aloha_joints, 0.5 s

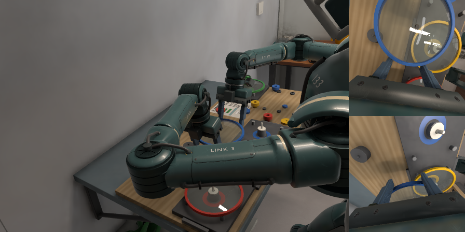R joints 80 45 -80 114 -90 81 -21, 412 -111 960, 1 27 -96, -100 2 0, 69. L joints 86 35 -88 110 -89 77 -15, 412 55 958, 0 -25 -97, -100 -1 0, 69. Torso joints 398. Base. Camera 17 674 1478, 56 -68 -48, -81 -58 -12
[1.499, 0.616, -1.531, 1.925, -1.559, 1.341, -0.258, 0.63, 1.390, 0.791, -1.395, 1.990, -1.573, 1.413, -0.373, 0.63, 0.398, 0.000, 0.000, 0.000]

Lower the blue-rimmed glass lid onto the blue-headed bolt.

[1.501, 0.314, -1.545, 1.934, -1.644, 1.323, 0.051, 0.63, 1.328, 1.179, -1.343, 2.218, -1.498, 1.390, -0.542, 0.62, 0.398, 0.000, 0.000, 0.000]
